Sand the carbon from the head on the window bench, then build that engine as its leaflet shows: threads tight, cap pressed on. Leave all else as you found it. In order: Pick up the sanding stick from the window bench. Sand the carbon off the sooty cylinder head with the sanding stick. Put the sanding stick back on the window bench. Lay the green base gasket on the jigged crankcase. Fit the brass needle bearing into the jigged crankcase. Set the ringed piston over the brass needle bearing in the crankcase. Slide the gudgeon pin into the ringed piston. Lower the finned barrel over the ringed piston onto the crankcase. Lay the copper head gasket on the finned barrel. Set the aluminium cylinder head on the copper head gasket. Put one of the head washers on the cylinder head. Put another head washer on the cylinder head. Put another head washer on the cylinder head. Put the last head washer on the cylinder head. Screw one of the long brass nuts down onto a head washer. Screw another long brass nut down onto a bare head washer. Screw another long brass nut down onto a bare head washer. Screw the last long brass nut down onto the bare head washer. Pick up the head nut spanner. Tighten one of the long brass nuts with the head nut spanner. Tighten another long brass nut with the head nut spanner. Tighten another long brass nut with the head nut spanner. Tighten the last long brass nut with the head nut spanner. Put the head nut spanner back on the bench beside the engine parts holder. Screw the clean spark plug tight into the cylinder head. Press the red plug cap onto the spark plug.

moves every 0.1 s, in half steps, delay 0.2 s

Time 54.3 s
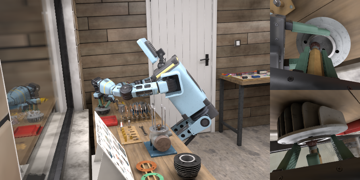C513 R420649766460553425588499452068e502627855 L420648770512597520453523415025e478610719

hold
hold
L505506506
L523506513
L535504503500500500500
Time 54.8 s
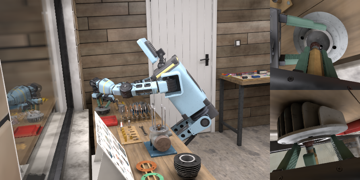C513 R420649766460553425588499452068e502627855 L418648769512597520453524415025e478607722

L537506479
L518508461500500497500
L485508454
L459508473
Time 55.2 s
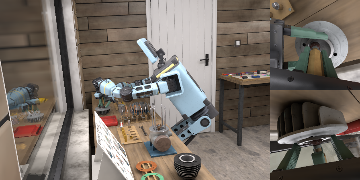C513 R420649766460553425588499452068e502627855 L423648768509598520453522415025e478613713

L448510502
L462510529
R500528503 L488508547
L517508542
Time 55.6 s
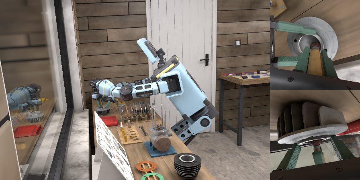C513 R419649766459552425588499452069e502627855 L418648764512597522453525415025e478609717

L541506524
L544506492
L528506464
L500508454
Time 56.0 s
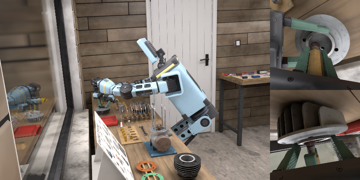C513 R419649766459552425588500452069e502627855 L421648770510598518453521414025e478610719

L468510464
L453508488
L456508521
L476508541
